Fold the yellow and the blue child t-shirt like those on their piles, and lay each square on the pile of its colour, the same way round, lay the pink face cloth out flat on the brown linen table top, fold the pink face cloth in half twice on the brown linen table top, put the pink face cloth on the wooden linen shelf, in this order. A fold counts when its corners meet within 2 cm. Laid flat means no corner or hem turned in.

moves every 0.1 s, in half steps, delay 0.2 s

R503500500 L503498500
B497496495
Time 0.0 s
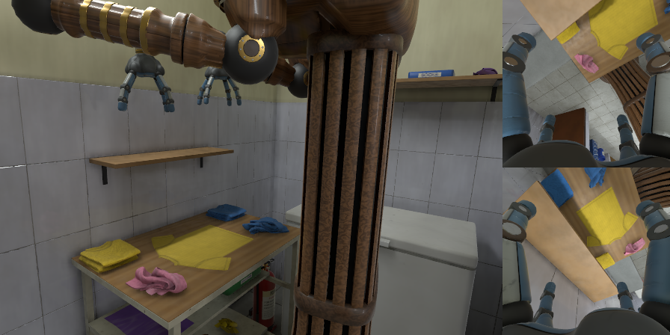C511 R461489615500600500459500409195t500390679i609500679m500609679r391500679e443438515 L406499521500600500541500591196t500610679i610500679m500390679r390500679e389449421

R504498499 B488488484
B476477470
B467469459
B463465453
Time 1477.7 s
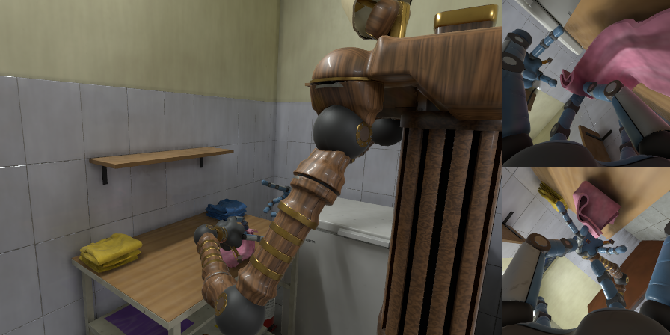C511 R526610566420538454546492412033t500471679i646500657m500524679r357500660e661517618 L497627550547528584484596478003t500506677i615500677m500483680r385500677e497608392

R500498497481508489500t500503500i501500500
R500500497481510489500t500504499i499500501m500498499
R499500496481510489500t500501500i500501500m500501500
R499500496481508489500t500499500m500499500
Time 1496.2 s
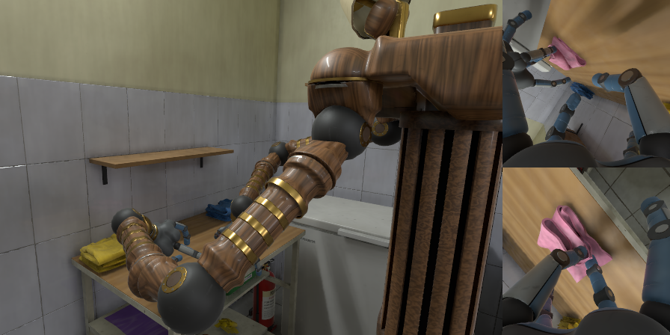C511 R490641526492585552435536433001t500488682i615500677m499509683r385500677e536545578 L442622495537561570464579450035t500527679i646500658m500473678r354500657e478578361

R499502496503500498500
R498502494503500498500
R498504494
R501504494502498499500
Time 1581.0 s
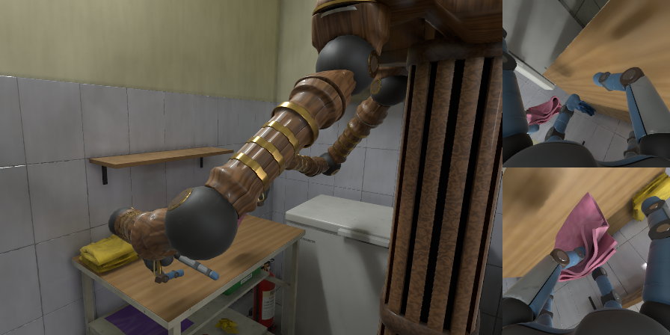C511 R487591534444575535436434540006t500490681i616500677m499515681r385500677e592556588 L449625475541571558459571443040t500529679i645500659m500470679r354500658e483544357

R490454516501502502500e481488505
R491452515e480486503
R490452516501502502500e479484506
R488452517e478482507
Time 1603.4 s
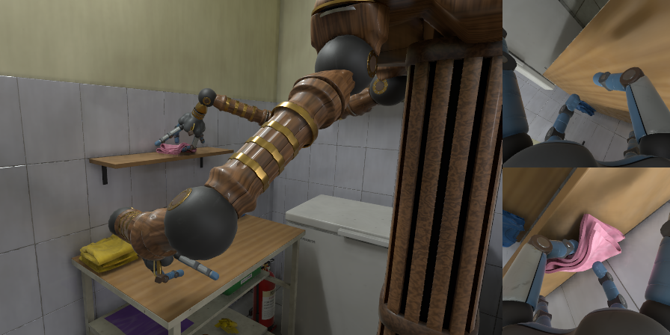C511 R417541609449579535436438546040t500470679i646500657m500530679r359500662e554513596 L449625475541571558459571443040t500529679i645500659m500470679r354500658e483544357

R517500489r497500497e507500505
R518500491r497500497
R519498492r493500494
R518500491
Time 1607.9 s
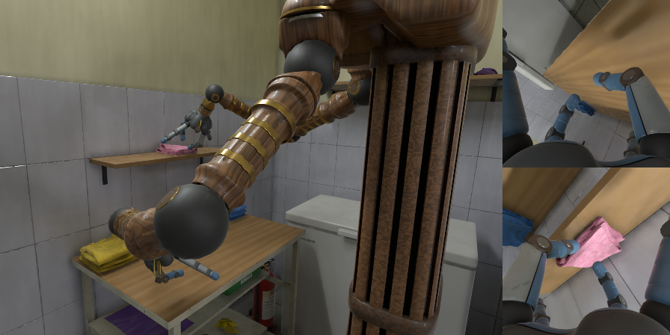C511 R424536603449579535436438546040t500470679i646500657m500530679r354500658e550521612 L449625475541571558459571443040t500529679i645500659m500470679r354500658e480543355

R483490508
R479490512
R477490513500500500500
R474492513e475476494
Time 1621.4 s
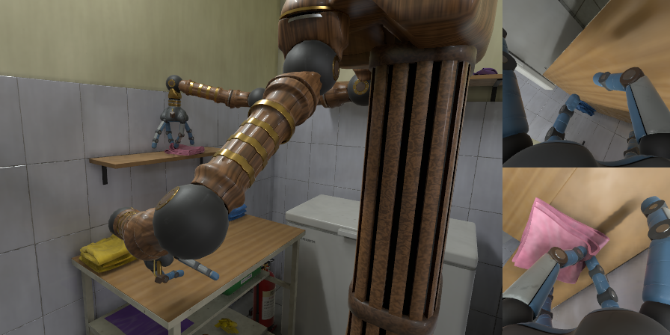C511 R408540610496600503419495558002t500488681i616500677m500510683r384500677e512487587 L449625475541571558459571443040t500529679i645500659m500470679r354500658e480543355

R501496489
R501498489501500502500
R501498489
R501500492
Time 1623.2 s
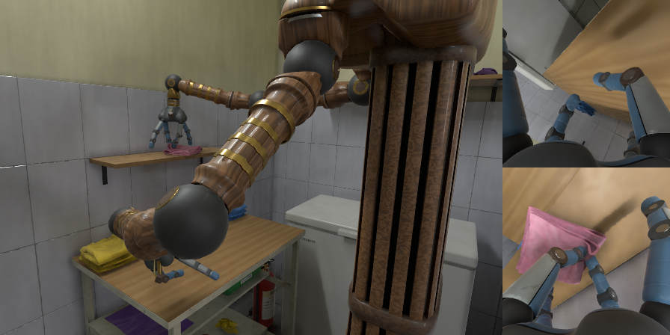C511 R406540606494600504419493558002t500488681i616500677m500510683r384500677e513489588 L449625475541571558459571443040t500529679i645500659m500470679r354500658e480543355

R501496494
R501496494
R499498493503498500500
R499498493
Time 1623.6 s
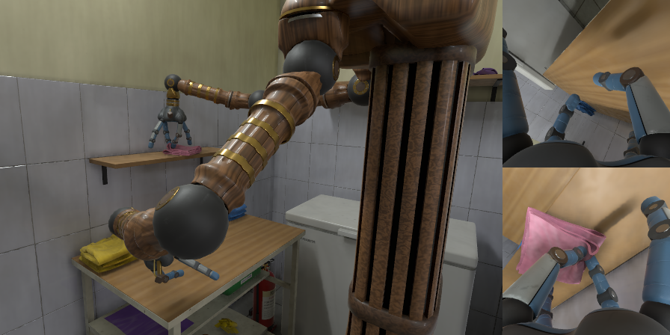C511 R405540605494600504419493558002t500488681i616500677m500510683r384500677e512489586 L449625475541571558459571443040t500529679i645500659m500470679r354500658e480543355

R498498494
R498498494
R499498493
R501498494
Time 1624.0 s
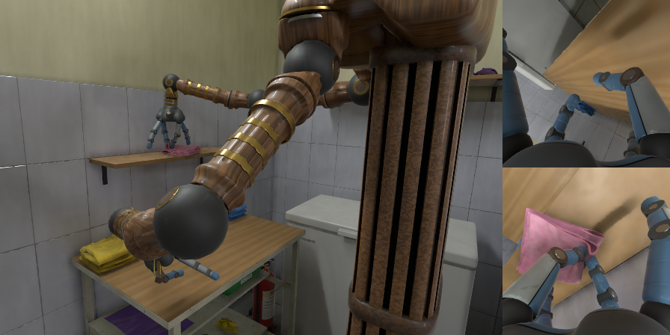C511 R404540604494600505419492558002t500488681i616500677m500510683r384500677e511488584 L449625475541571558459571443040t500529679i645500659m500470679r354500658e480543355

R501498494
R502496496501500502500
R503496498
R504498499
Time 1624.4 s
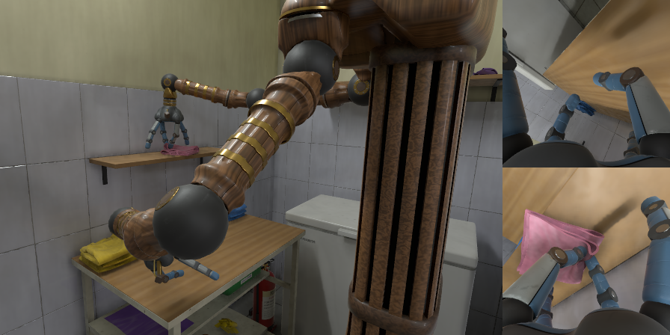C511 R403540603494600505419492558002t500488681i616500677m500510683r384500677e510488583 L449625475541571558459571443040t500529679i645500659m500470679r354500658e480543355

hold
hold
R504500499498500501500t500511494i503500499m500484491r497500499
R506502498t500500496i514500493m500497495r487500493e499492496
R506502498500500503500t500485500i524500486m500515499r479500488
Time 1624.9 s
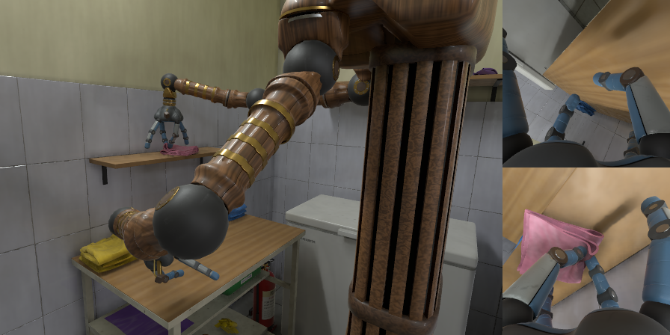C511 R402540603493600506419491558002t500488681i616500677m500510683r384500677e510488583 L449625475541571558459571443040t500529679i645500659m500470679r354500658e480543355

R507500499501500504500t500486499i522500486m500521499r474500483
R510500500502500506500t500485500i518500486m500520498
R509500498505500506500t500494499i507500494m500510498r489500491
R509498498507500509500t500498499i505500496m500502498
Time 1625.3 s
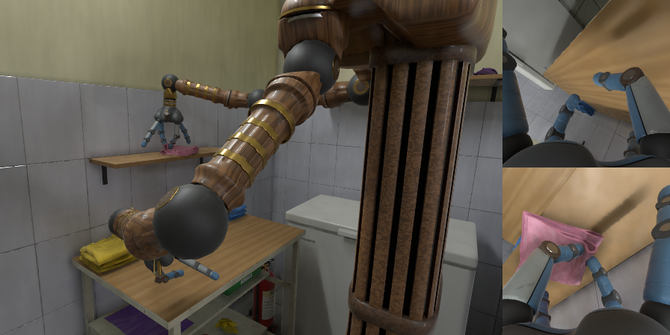C511 R403541602491599506419489558028t500475680i639500664m500523680r360500663e513490587 L449625475541571558459571443040t500529679i645500659m500470679r354500658e480543355

R509496495507500512500i505500496m500499500
R510494497506500511500
R508490497506500511500
R507486499507500512500
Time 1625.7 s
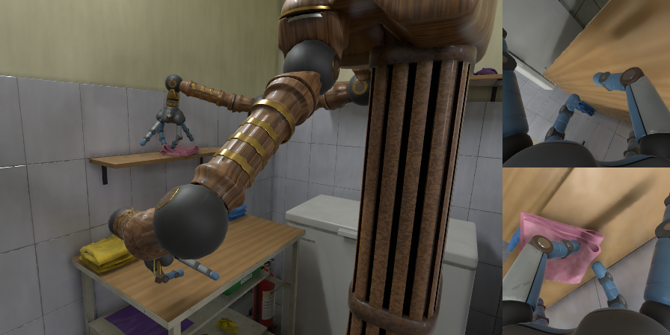C511 R403540602484598511420480557037t500472679i645500659m500528679r354500657e518496593 L449625475541571558459571443040t500529679i645500659m500470679r354500658e480543355

R508484497509500511500i502500498
R509478498509500511500
R510476497506500511500
R513478500505500509500
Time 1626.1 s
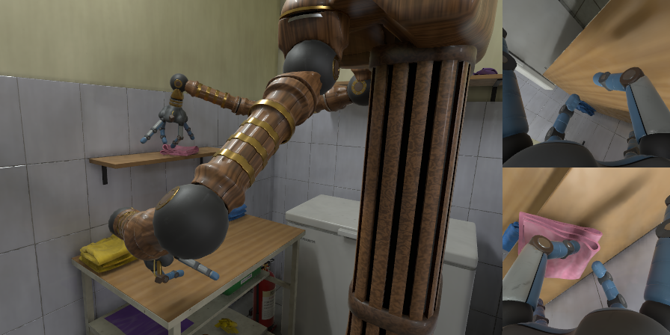C511 R404537601475595517422470555036t500472679i644500659m500528679r354500657e522499597 L449625475541571558459571443040t500529679i645500659m500470679r354500658e480543355

R511480501505500506500i503500497
R508486501504500505500
hold
hold
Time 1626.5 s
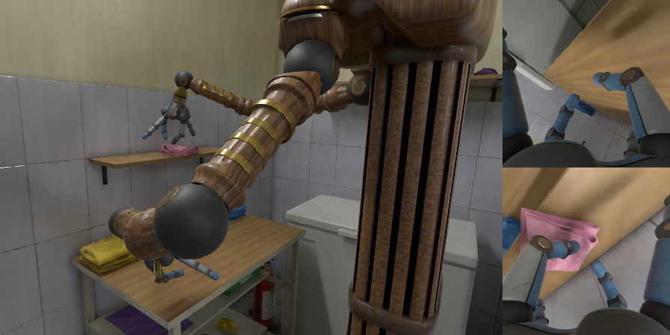C511 R405533602469593521425463554036t500472679i644500660m500528679r354500657e526501600 L449625475541571558459571443040t500529679i645500659m500470679r354500658e480543355

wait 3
R504498502
hold
R503498500
hold
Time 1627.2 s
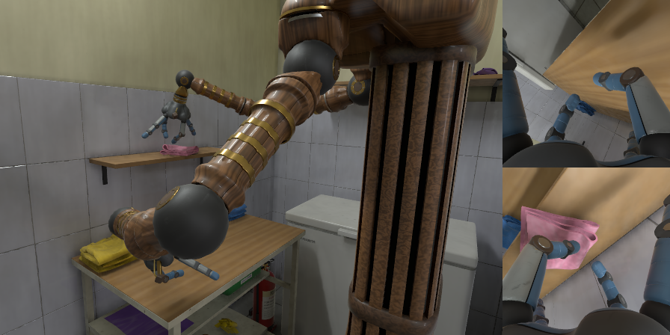C511 R405532602469593522425462554036t500472679i644500660m500528679r354500657e526501600 L449625475541571558459571443040t500529679i645500659m500470679r354500658e480543355

hold
L504498499
R509498498 L508498497 B502500500
R513498494 L511498494 B505500500
R517500492e504500505 L515498490 B508500500
R520500489 L518500488 B511500500
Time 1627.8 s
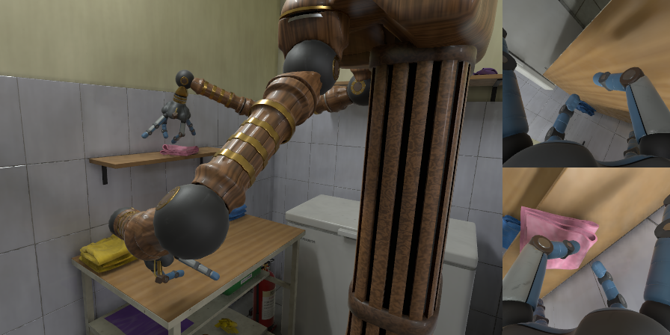C511 R406532601469593522425462554036t500472679i644500660m500528679r354500657e525502601 L449625475541571558459571443040t500529679i645500659m500470679r354500658e480543355

R523498487 L520500487 B513500500
R523498487 L523498487 B513500500
R523498487 L523498487 B512500500
R523498487 L520496487 B511500500
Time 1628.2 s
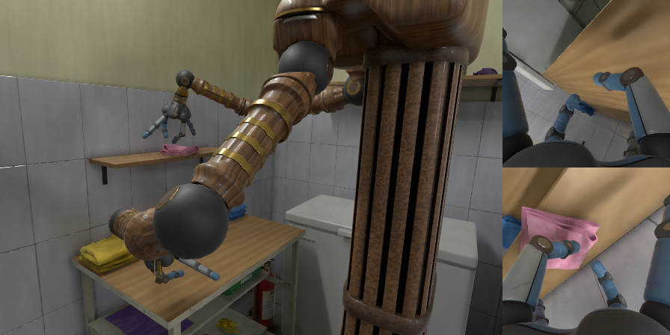C511 R405533602469592522425462554036t500472679i644500660m500528679r354500657e524503606 L449625475541571558459571443040t500529679i645500659m500470679r354500658e480542354

R518498488 L517496489 B508500500
R512498493 L511498494 B505500500
hold
L504498499
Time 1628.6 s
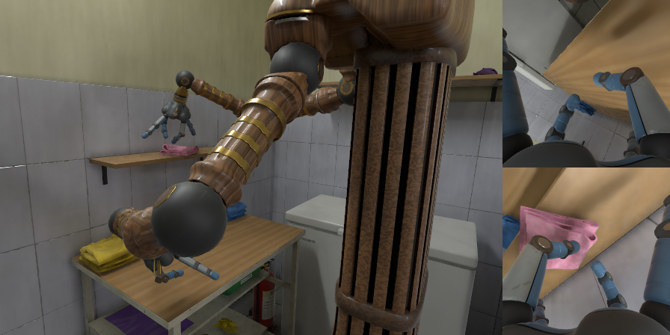C511 R405533601469592522425462554036t500472679i644500660m500528679r354500657e522505609 L449625475541571558459571443040t500529679i645500659m500470679r354500658e479542354

hold
hold
hold
R501500502500498500500 L500490510500500503500
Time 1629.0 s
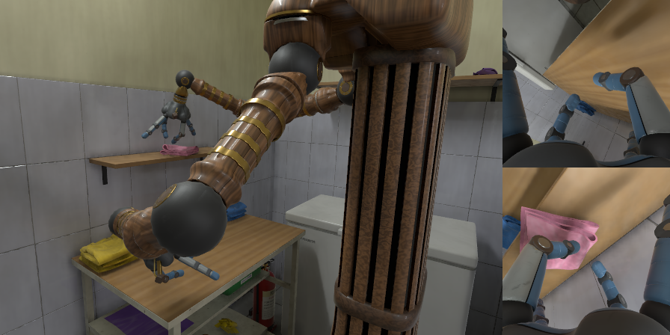C511 R405532601469593522425462554036t500472679i644500660m500528679r354500657e522505609 L449625475541571558459571443040t500529679i645500659m500470679r354500658e479542354

R503498500499498498500 L498480517498502507500
R504498502498496497500 L497474522497502510500
L497472525500502510500
R504498502500496497500 L497472528500502510500
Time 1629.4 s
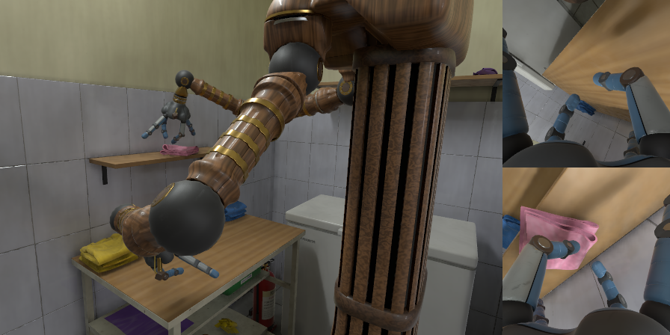C511 R405533602470593521424463553036t500472679i644500660m500528679r354500657e522505609 L448622477539572557456569442040t500529679i645500659m500470679r354500658e477540355

R501498502499496496500 L497470528499502511500
R501498502498496497500 L496468531497502512500
R501500502498494497500 L495468532498502514500
R502500503499494496500 L496466537500502513500
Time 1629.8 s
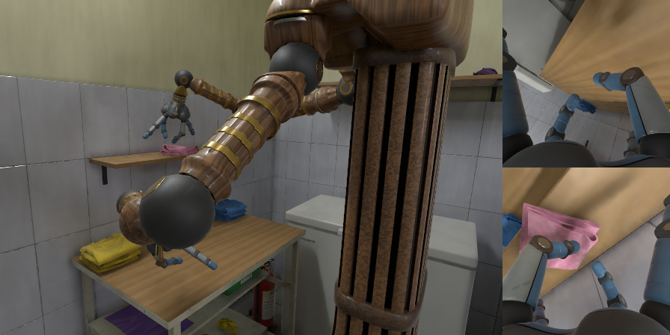C511 R405533602472594519421466551036t500472679i644500660m500528679r354500657e521503609 L447616483534576555450564442040t500529679i645500659m500470679r354500658e473538356

R504498502499494496500 L497464538498502514500
R503498500498494497500 L497462538498504514500
R501498502498494497500 L497462538498504514500
R500498503499494496500 L499462541498502517500
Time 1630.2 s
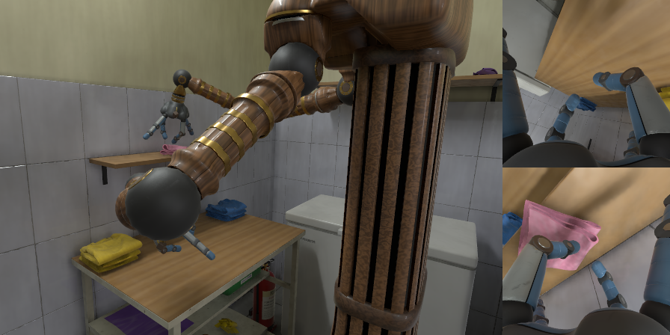C511 R405533602474595517418469547036t500472679i644500660m500528679r354500657e520502608 L445609491527580554442558443040t500529679i645500659m500470679r354500658e466536359

R502498503499494496500 L498462542498502517500
R502498503499494496500 L499460544498504517500
R502500503498494497500 L500460546500504516500
R501500502496494495500 L499460547498502517500
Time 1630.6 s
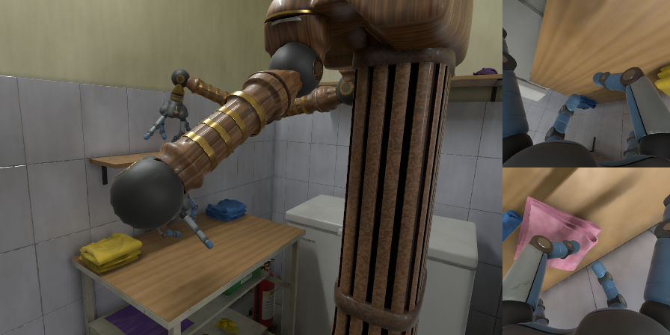C511 R404533603476596514414473544036t500472679i644500660m500528679r354500657e518500607 L443601500519584551434550443040t500529679i645500659m500470679r354500658e458534365

R501500502498494494500 L500460548498502517500
R501498502499492496500 L503460549498504517500
R502498503499492496500 L502460547498504517500
R502496503498494494500 L504458550500502516500
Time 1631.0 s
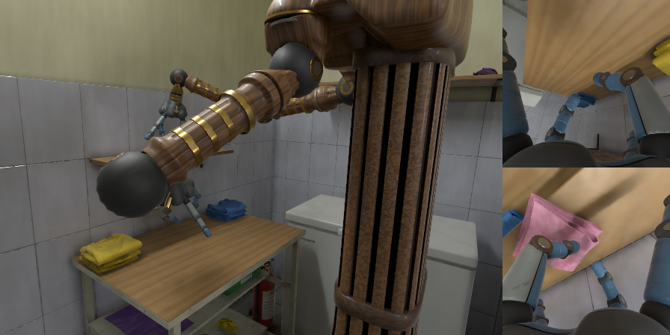C511 R404533603480597511411477540036t500472679i644500660m500528679r354500657e517498606 L442593511510586550427540444040t500529679i645500659m500470679r354500658e449533374

R502498503498494494500 L507456551498502514500
R501500502498494497500 L507454551498502514500
R501500502498494497500 L508452552498504514500
R502498503498492494500 L511452553498504514500
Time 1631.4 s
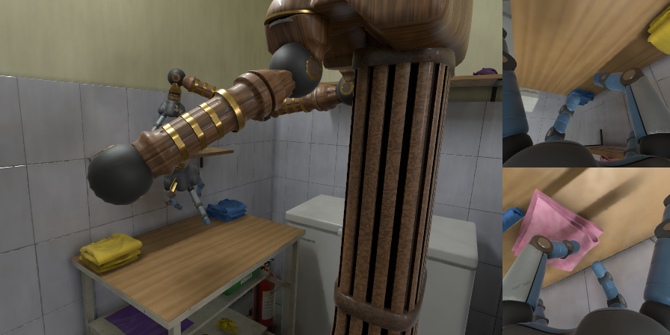C511 R403534604483598509408481535036t500472679i644500660m500528679r354500657e515496605 L442584521501588548422531445040t500529679i645500659m500470679r354500658e440530386

R502498503498492494500 L513452551498502514500
R501498502499494496500 L513454551500502513500
R501498502499494496500 L512456554500502513500
R501498502499494496500 L513460551498502514500
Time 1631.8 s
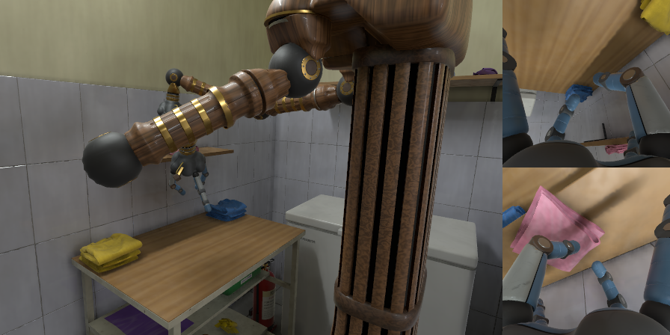C511 R403534604487599506406486530036t500472679i644500660m500528679r354500657e513494603 L443573533493588547418522447040t500529679i645500659m500470679r354500658e431525400

R501498502498494497500 L511462550498504514500e469468573
R504500502498494497500 L510466551500504513500e473468570
R504498502499494496500 L508470549500502513500
R502498503499494496500 L506476546500502513500
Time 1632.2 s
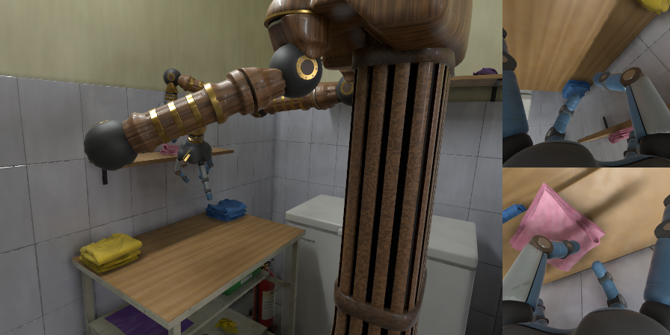C511 R402534604490599504404489526036t500472679i644500660m500528679r354500657e511492601 L444565544486588546415513449040t500529679i645500659m500470679r354500658e424519416

R501498502499494496500 L505480545499502511500
R503498500499494496500 L501484543499502511500
R503498500499494496500 L498490542499502511500
R503500500498494497500 L498494540499502508500
